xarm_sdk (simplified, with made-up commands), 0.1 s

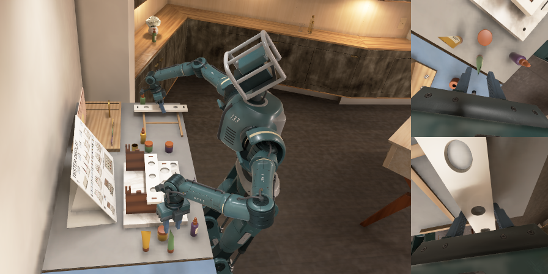R 339 -634 22, -34 0 -94, 0 -100 0, 58. L 385 346 112, 0 1 -100, -94 -33 0, 36. Base. Camera 526 1268 1188, -19 -79 -58, -98 17 10
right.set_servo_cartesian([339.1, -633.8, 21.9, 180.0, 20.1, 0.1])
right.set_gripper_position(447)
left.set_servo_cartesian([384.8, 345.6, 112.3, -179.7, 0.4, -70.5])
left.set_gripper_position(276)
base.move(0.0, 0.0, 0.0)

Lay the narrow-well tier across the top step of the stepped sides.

right.set_servo_cartesian([346.0, -604.5, 30.9, 180.0, 20.1, -3.9])
right.set_gripper_position(370)
left.set_servo_cartesian([385.0, 345.8, 112.2, -179.7, 0.4, -70.4])
base.move(-0.1, 0.2, 0.0)
